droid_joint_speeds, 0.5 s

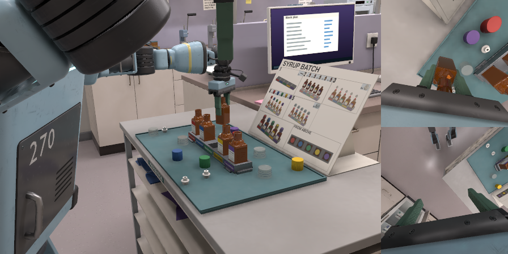R joints 126 18 -73 84 -69 115 -106, 426 -74 401, 0 0 -100, 0 100 0, 110. L joints 80 73 -65 50 -98 88 -59, 413 715 80, 0 0 -100, -58 -82 -1, 42. Torso joints 494. Base. Camera 424 -631 457, -10 95 -31, 100 9 -5

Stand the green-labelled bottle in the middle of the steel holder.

[0.00, 0.00, 0.00, 0.00, 0.00, 0.00, 0.00, 0.00, 0.21, 0.16, 0.16, 0.55, -0.03, 0.43, 1.72, 0.70, 0.000, 0.000, 0.000, 0.000]
